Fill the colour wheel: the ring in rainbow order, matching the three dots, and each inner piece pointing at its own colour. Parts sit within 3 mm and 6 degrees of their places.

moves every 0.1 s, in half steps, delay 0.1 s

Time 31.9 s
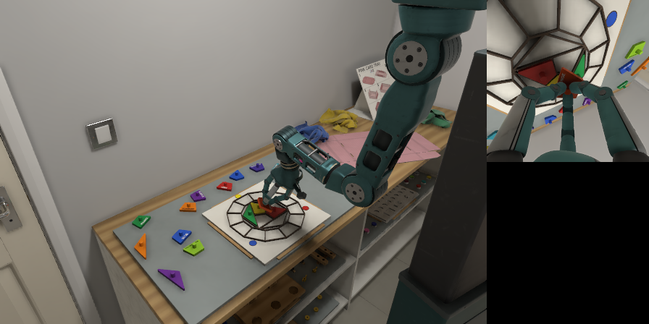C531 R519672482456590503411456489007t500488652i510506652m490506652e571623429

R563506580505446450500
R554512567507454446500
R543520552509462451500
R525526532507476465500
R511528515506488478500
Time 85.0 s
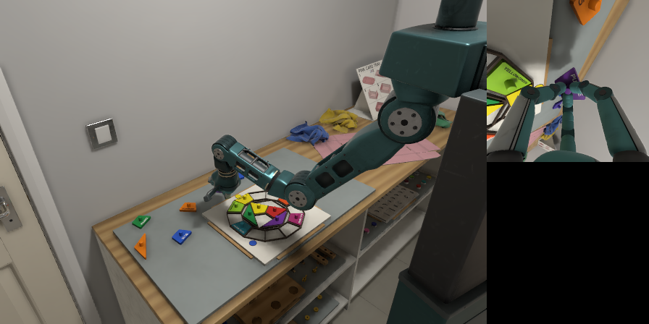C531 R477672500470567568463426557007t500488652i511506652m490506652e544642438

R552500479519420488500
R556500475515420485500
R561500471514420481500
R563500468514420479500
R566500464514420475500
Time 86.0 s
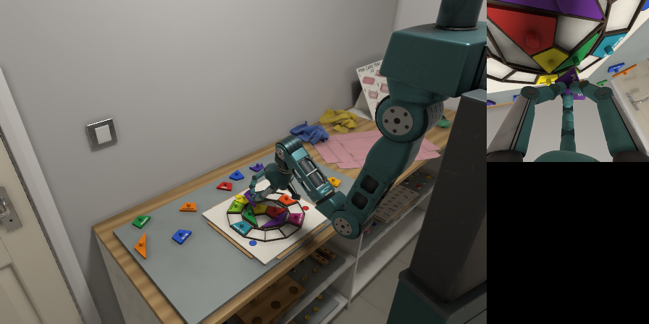C531 R509671482438578509431451446007t500488652i511506652m490506652e571654427

R568500440524432452500
R564502438527436446500
R554506439527446442500
R544512440529456442500
R531520451529466448500
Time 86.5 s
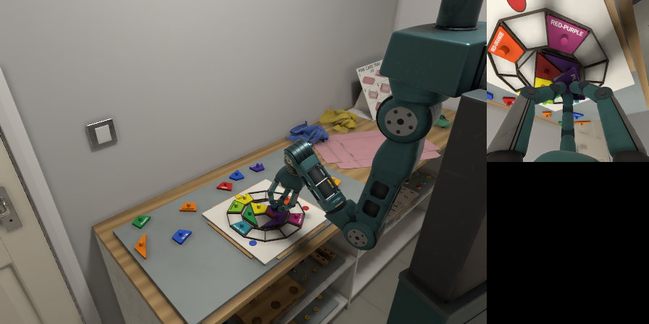C531 R525672468471596503457490410007t500488652i511506652m490506652e576655420

R520524462526476454500
R510528475519486468500
R503528486512494479500
R500520496
hold
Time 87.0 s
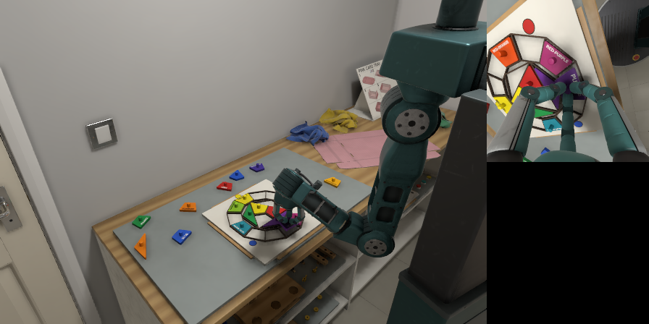C531 R531678460505598522478522405007t500488652i511506652m490506652e581656415

hold
hold
R500506500502498500500
R500512500504496498500
R500514498
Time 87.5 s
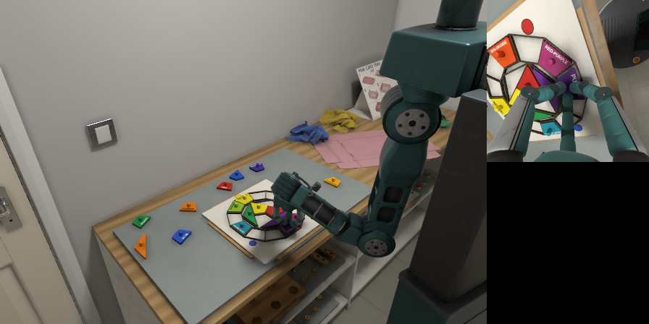C531 R531679460505597522478522405007t500488652i511506652m490506652e582656415

R500512498t500509496i488492493m512493493
R500510500t500503499i496497498m504497498
R500510500t500499500i501500500m499500500
R500508500t500499500i501501500m499501500
R500506500t500498499i501501499m499501499
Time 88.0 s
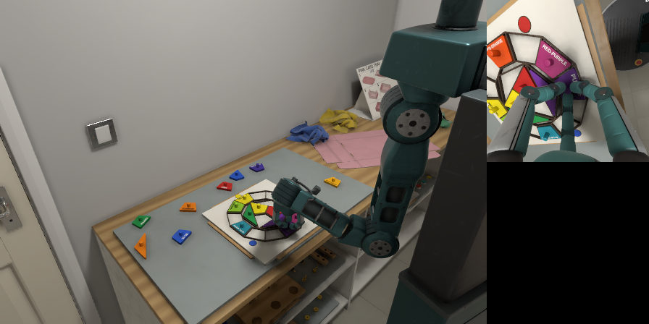C531 R531682460505597523480524405011t500486652i512507653m489506653e584656414

Rt500498499i502501499m498501499
Rt500495500i504503500m494503500
Ri505503501
Rm495503501
R500498500m496502501
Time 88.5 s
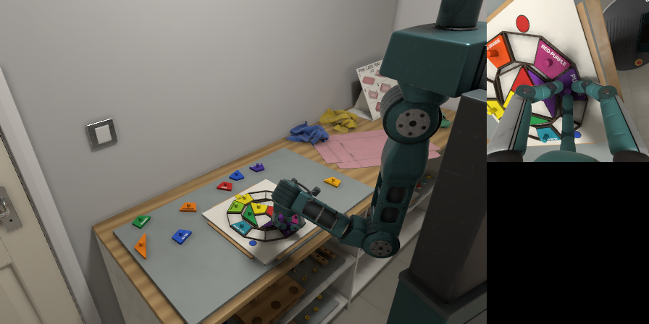C531 R531683460505597523480524405019t500481652i515509652m485509652e584656414

R500488500i503502501
R498476502
R489466515i501500500m499500500
R475462532498498502500i499500500m501500500
R455468558496494504500
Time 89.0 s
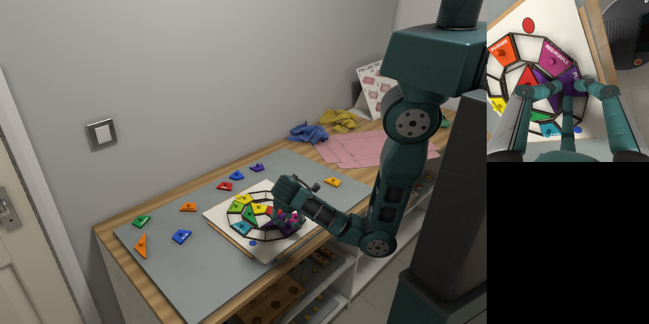C531 R530678462505597523480524405024t500481652i518510653m482510653e578655416

R436478583495492506500
R425486598495492508500
R423490601495492508500
R423494601495492508500
R422496603495492508500
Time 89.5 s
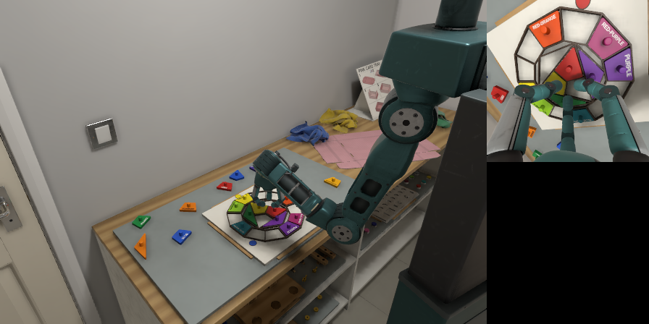C531 R512673483499598518485518403023t500481652i517510653m483510652e558650429

R423500601495492510500
R423502599495492510500
R425504594495492508500
R427506592495494508500
R432510586497494508500
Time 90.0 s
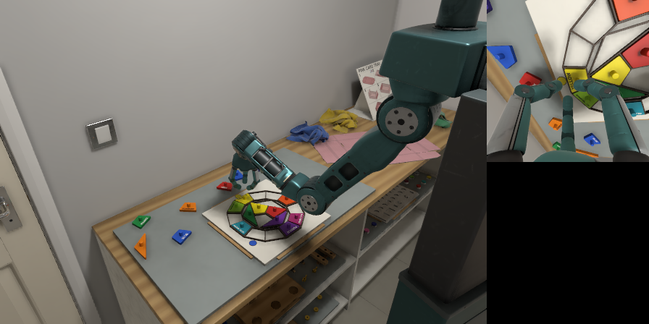C531 R492673508492599512491511401023t500481652i517510653m483510652e543637447

R439512579497494508500
R448514566497494506500
R457516550498496504500
R471520534500498504500
R484518519500498504500
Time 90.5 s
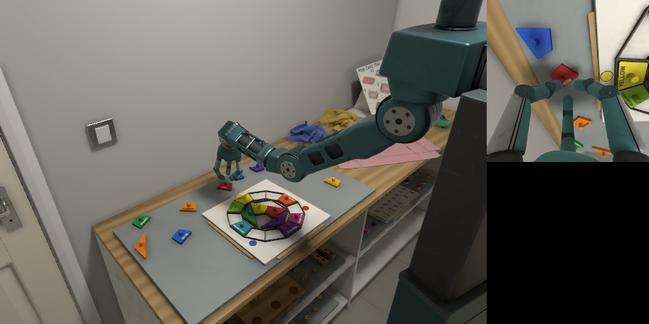C531 R478676526488599508495508400023t500481652i517510653m483510652e533621460

R493512505
hold
hold
hold
R500516500
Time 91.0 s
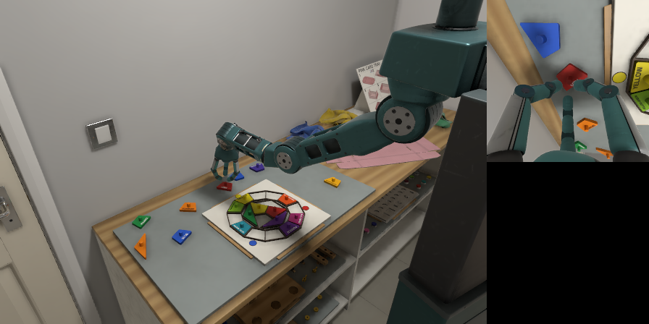C531 R476678527486599508496507400023t500481652i517510653m483510652e532620461

R500530500t500502501i497498500m502499500
R500534502t500504501i495497500m504497500
R500526502t500505500
R500516500t500506500i495497500m505497500
R500508500t500506500i495497500m505497500
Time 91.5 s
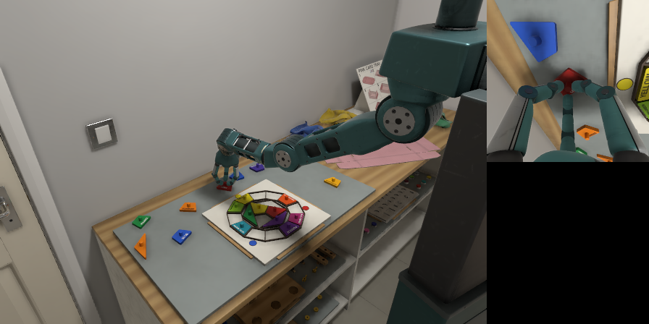C531 R476685527486599508496507400014t500485653i513507653m486508653e532618461

Rt500505500i495497500m505497500
R500502500t500503498i496498498m503498498
Rt500507496i490494494m509495494
Rt500512493i485491490m515491490
Rt500514493i483490489m517490490
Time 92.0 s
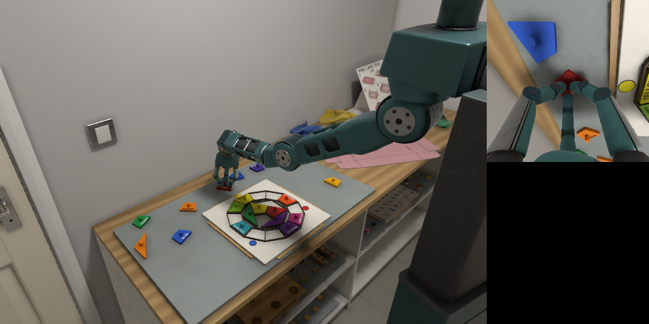C531 R476685527486599508496508400008t500488653i510506653m489506652e532618462

Rt500513493m516491490
R500490498
R500474500t500509495i489494493m511493493
R500470500
hold
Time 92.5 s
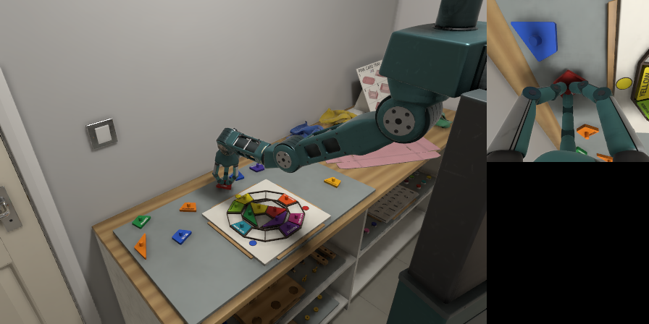C531 R476682527486599508496508400007t500488652i510506652m489506652e532619461

Rt500509496
R500500500
hold
R500494500
R500484500e498480502
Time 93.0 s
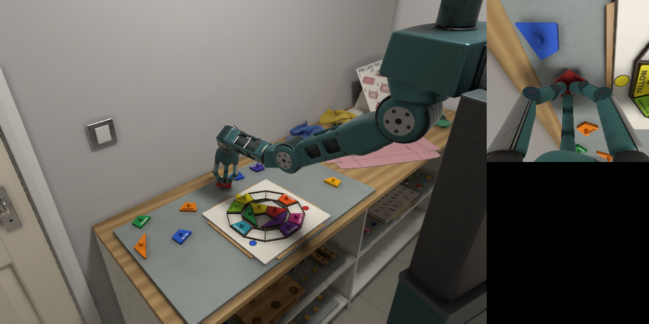C531 R476681527486599508496508400008t500488652i510506652m489506652e532619461

R500472500e498464502
R500456500e498452502
R500448498e498454500
R500440500e500452500
R500444500e500452500
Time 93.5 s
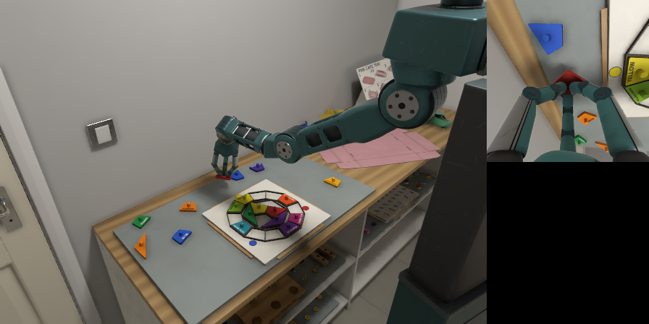C531 R476669527486599508496508400008t500488652i510506652m489506652e532608461

R500450500e500452500
R500454500e498452500
R500456500e498454500
R500454500e498456500
R500456500e500456500
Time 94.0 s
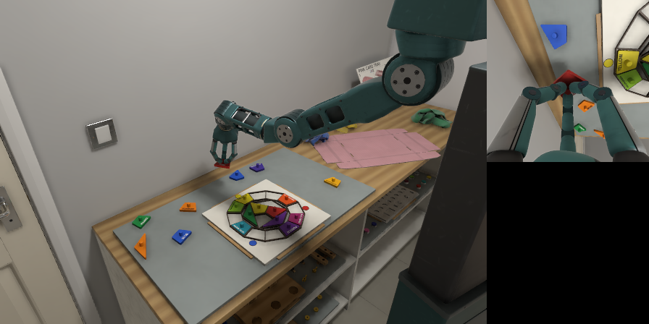C531 R476657527486599508496508400008t500488652i510506652m489506652e532596461

R500460500e498454500
R502470500e498454500
R502484500
R500496500
hold
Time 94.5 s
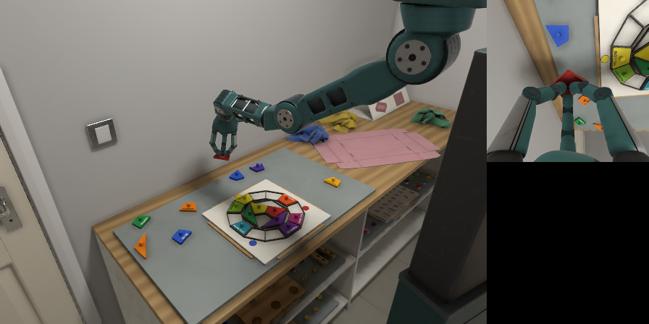C531 R477651527486599508496507400008t500488652i510506652m489506652e532588461

hold
hold
R506502497498514500500
R515508491494530501500
R524516484492552503500
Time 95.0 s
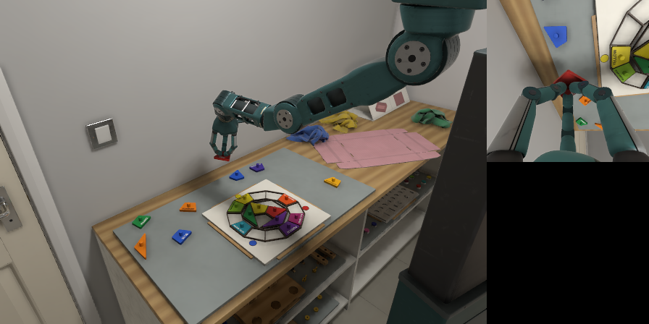C531 R478652526487599507486506401008t500488652i510506652m489506652e532588461

R532520479489570505500
R538522475489584507500t500510495i488493493
R543522474489592509500t500511494i486492492m513492492
R543524472491594511500t500512493i485491490m515491491
R543524474493596511500t500513493i484491490m516491490
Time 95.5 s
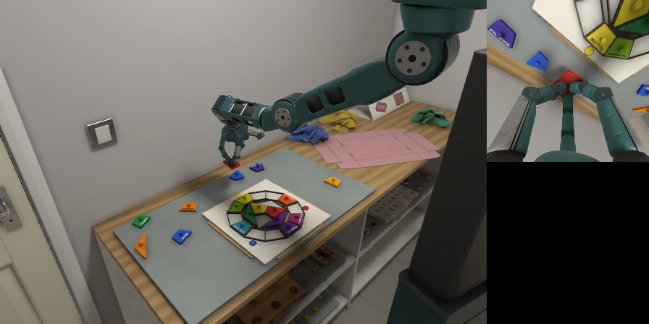C531 R487657520485598509423494436007t500489652i510506652m489506652e531587461

R541526474495596510500
R540524476497596510500
R538526475497596510500
R536526477499596510500
R534524479501596508500
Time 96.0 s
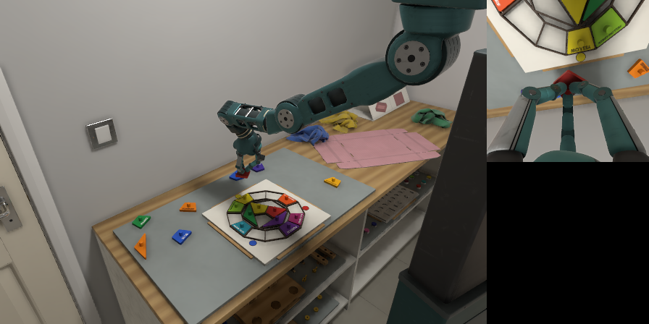C531 R497664514488597519403484517007t500489652i510506652m489506652e534589462

R534526477501596506500
R534524479502596504500
R532520479502596502500
R532518479500596500500
R534516479498594500500
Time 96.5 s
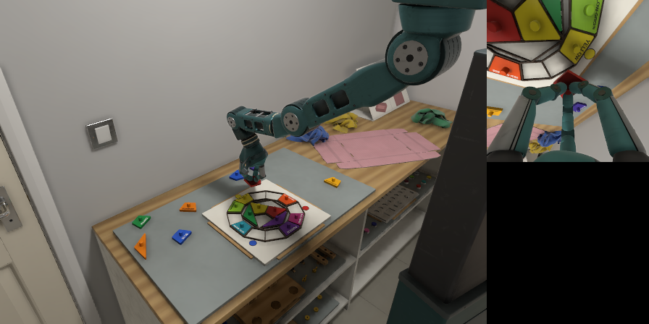C531 R506670509504597525449481584007t500489652i510506652m489506652e538592463

R538514479494596499500
R540512478492596499500
R545510474490594501500
R547508470490592503500
R553504467489586507500
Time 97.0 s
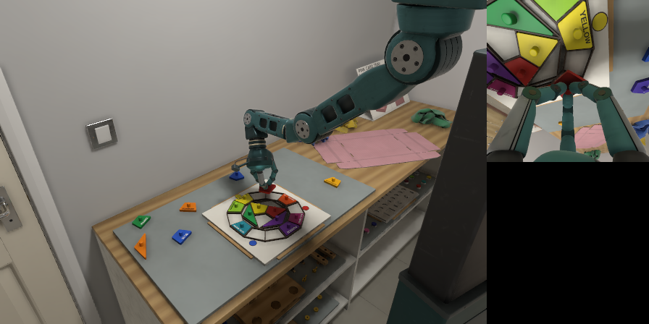C531 R517673502519598507530488595007t500489652i510506652m489506652e550601462

R558502463489580509500
R564500458491572509500
R566500454493566511500
R569506452495558514500t500511494i485492491m514492491
R562512455497548514500t500512493i484491490m516491490
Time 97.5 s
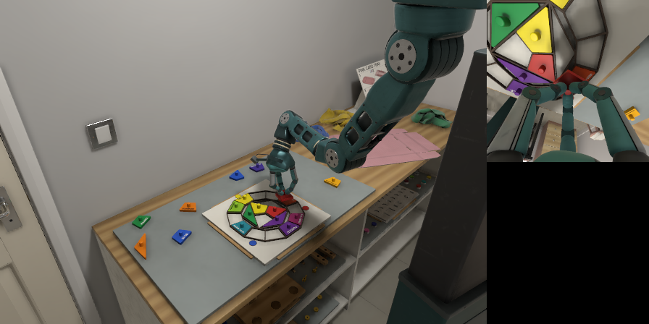C531 R533674491508599490581500559007t500489652i510506652m489506652e570617447

R545520466497532512500
R526526478499518508500t500508496i489494494m511494494
R511520491500508504500
R502510498
Rt500509496
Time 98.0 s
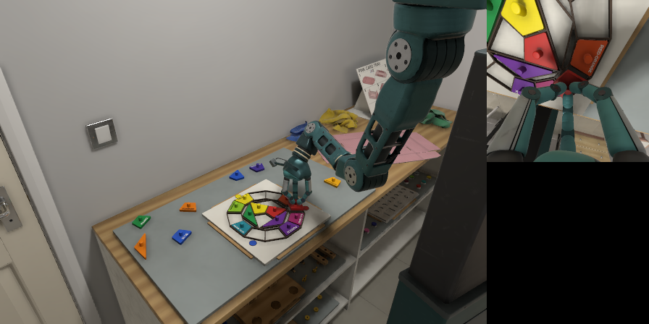C531 R540678486499599488589506545008t500488652i510506652m489506652e577621438

hold
R500500500
R500506500500500498500
R502512502498500498500
R500514502
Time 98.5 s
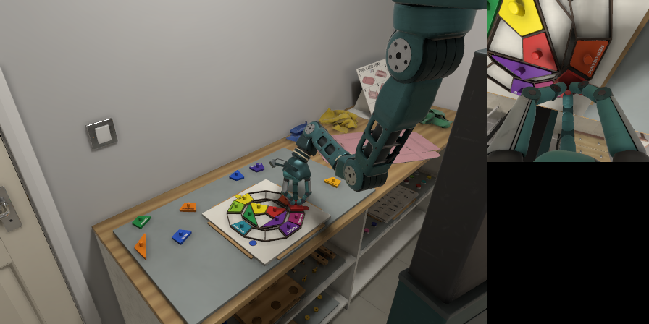C531 R540680486500599488589505545008t500488652i510506652m489506652e576621438

R500512502t500507497i491495496m508495496
R500510500t500502499i497498499m503498499
R500510500t500499500i501500500m499500500
R500508500t500499500
Rt500498499i501501499m499501499
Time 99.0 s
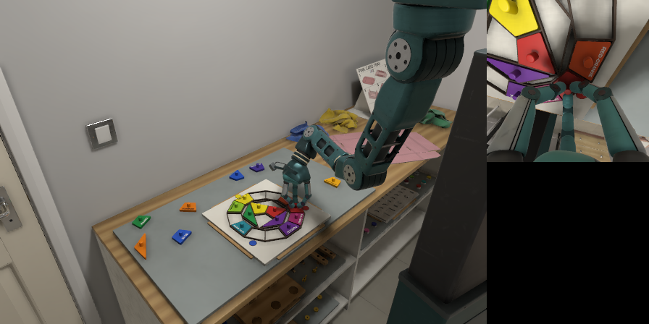C531 R540682486500599487589506545011t500487653i512507653m488507653e576621439

Rt500498499i502501499m498501499
Rt500494500i506503500m495503500
Ri505503500
hold
hold
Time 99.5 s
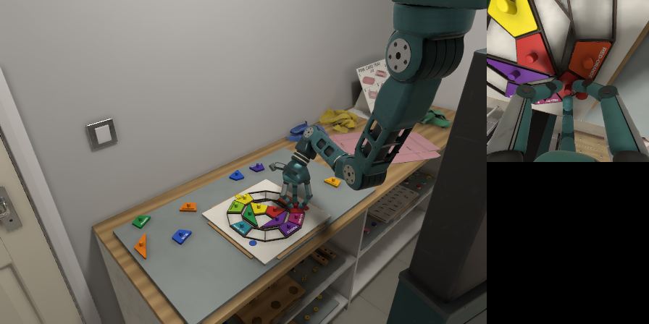C531 R540683486500599487589506545022t500481652i517510652m483510652e576621439

R500490500
R502476502
R511466509502504500500
R522462520502510498500
R544468542504518498500
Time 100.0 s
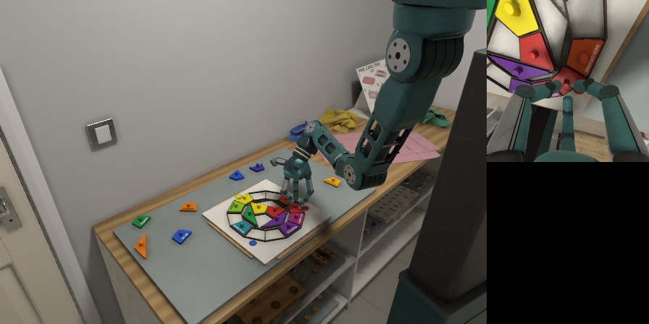C531 R542676488500599489591505542023t500480652i517510652m482510652e577621439

R566476564504526498500
R581486578506530499500
R585492582506532499500
R587498584506534499500
R587500582506534497500
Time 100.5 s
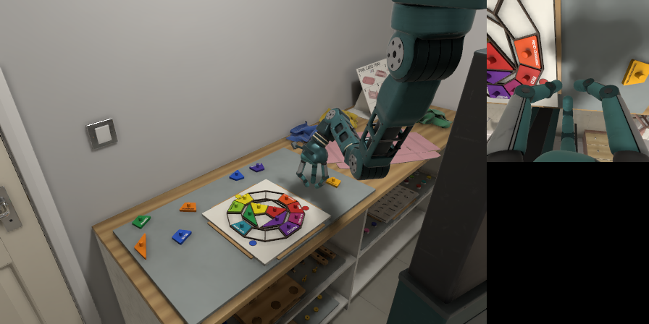C531 R561673508498600493599503517023t500480652i517510652m482510652e583618448

R585506582508534497500
R581510580509532495500
R572516571506528497500
R559518558504524496500
R541522538504516496500
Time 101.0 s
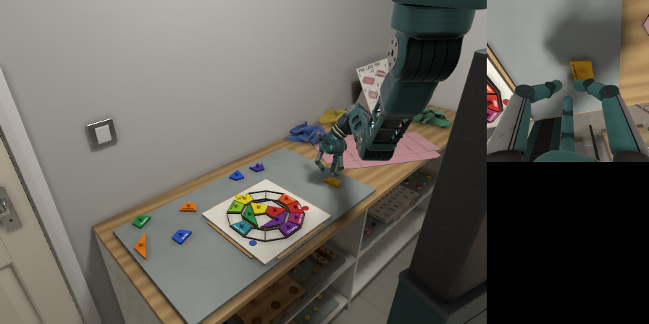C531 R581676527499600498599500490023t500480652i517510652m482510652e590610461

R522520520504508498500
R507512507
hold
R500500500500500498500
hold
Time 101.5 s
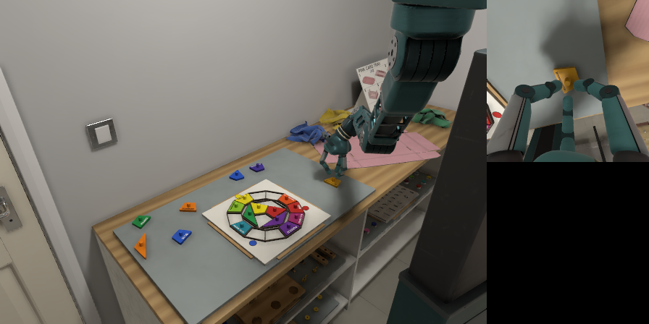C531 R584679530500600500599500486023t500480652i517510652m482510652e592609463

hold
R498514500t500503500i498499500m502499500
R498530500t500505500i496498500m504497500
R498534500t500505500
R500526500t500505500i496498500m505497500
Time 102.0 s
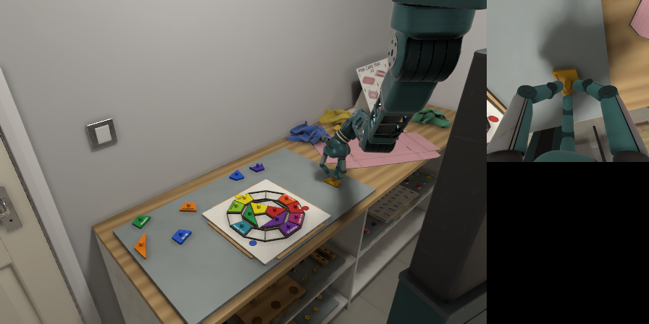C531 R584683530501600500599499486016t500485652i514508652m485508653e592608465

R500516500t500505500i496498500m505497500
R500508500t500505500i496498500m505497500
Rt500501500i498499500m501500500
R500502500t500504497i494497496m507496496
Rt500509495i488493493m513493492
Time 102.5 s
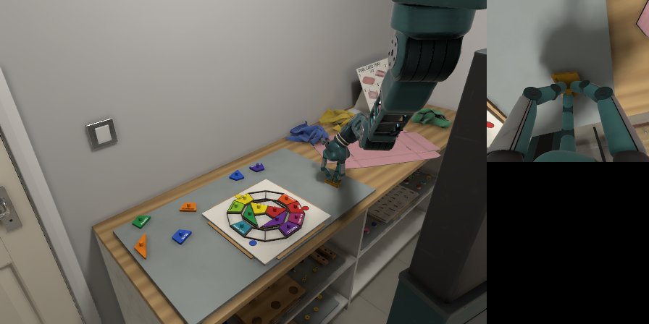C531 R584686530501600500599499486009t500488653i512507653m489507653e592607465

Rt500509495
hold
R500492500
R500480500
R494468499500488500500
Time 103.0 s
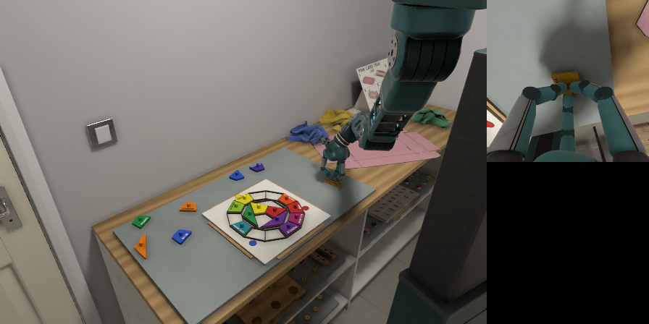C531 R584684530501600500599499486008t500489652i511506652m489506652e592608465

R486460499500474500500
R470462499500448496500
R452472498503426494500
R440484497503410492500
R436494494503406494500t500509495i488493492m513493492
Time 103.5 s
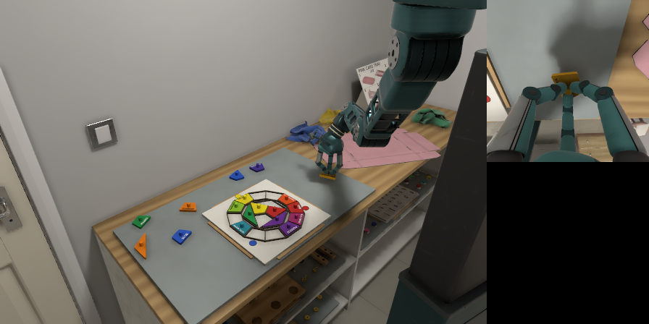C531 R577676529503600502596496528008t500489652i511506652m489506652e589606468

R436498494503406494500t500510495i486492492m514492491
R436502492505406494500t500512494i485491490m516491490
R436502492504406496500
R436500492504406498500i485491491
R438500492506406499500
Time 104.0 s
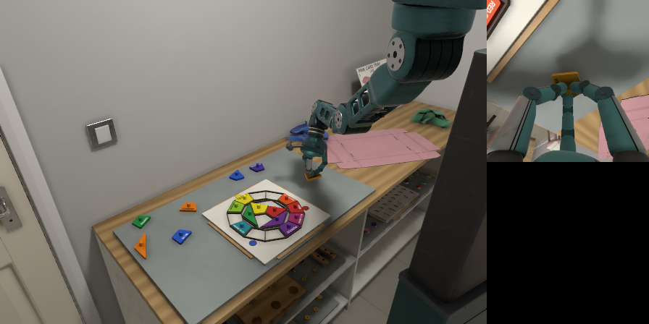C531 R559676528502599510534490593007t500489652i511506652m490506652e574597476

R439500490506406499500
R439498488504406500500
R439494486500406500500
R441494483500406500500
R442492481498406500500
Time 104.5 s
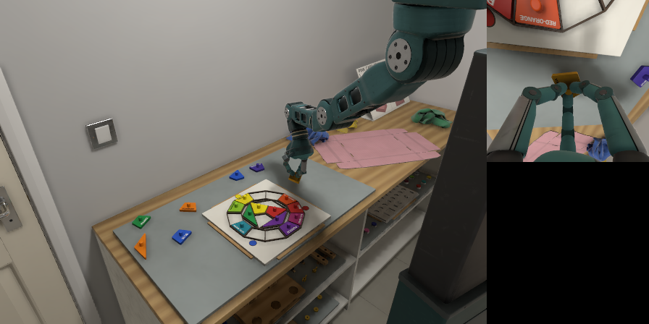C531 R543676524493599511453487587007t500489652i511506652m490506652e561595475

R442492479498406500500
R440490478496406498500
R440492474496404496500
R440492474499406494500
R440496472501406494500
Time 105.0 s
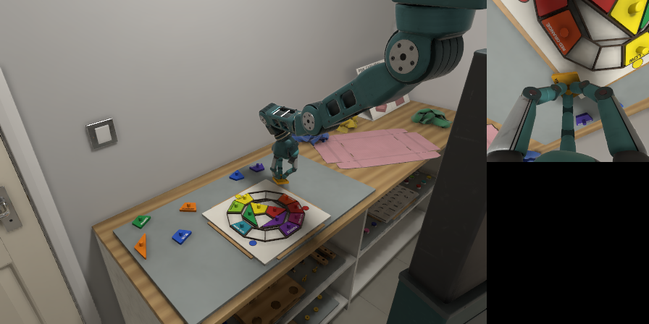C531 R528674518491600501403491522007t500489652i511506652m490506652e550596468

R440498470501406494500
R441500468503406492500
R442504471505406492500
R448510471505414494500
R456516476504426496500
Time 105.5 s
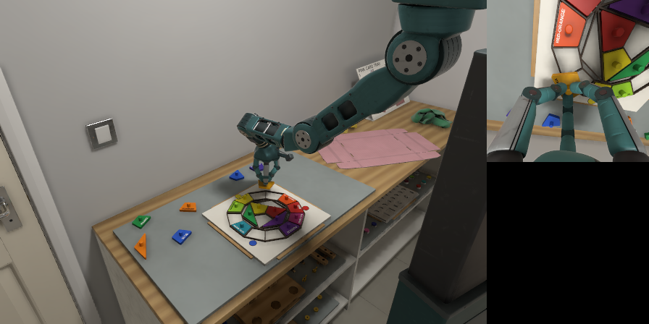C531 R513674510498600498418497443007t500489652i511506652m490506652e545603455

R467522483502448498500
R481526488502468498500t500509495i487493492m513492492
R493518493502484500500t500507496i490494494m511494493
R498508498
hold
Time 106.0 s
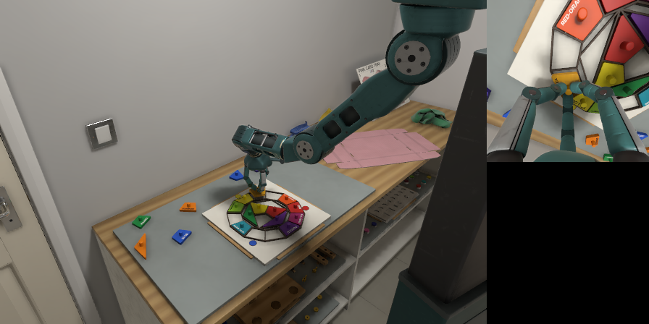C531 R508679507500600500437500422007t500489652i511506652m490506652e545606450

Rm511494494
hold
R500506500
R500514500
R500516500
R500512502t500506498i492495496m509495496
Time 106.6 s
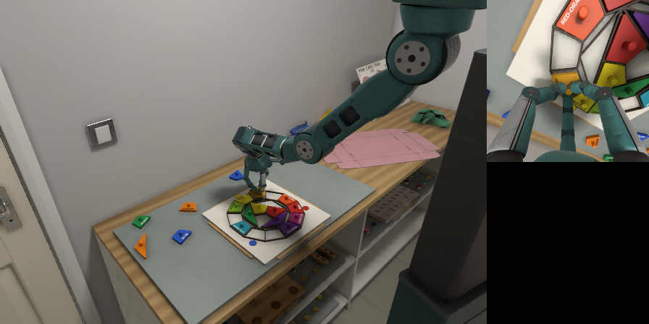C531 R508680507500600500436499423008t500489652i511506652m489506652e544605451

R500510500t500502499i497498499m503498499
R500510500t500499500i501500500m499500500
R500508500i501501500
R500504500t500498499i501501499m499501499
R500502500t500498499i502501499m498501499
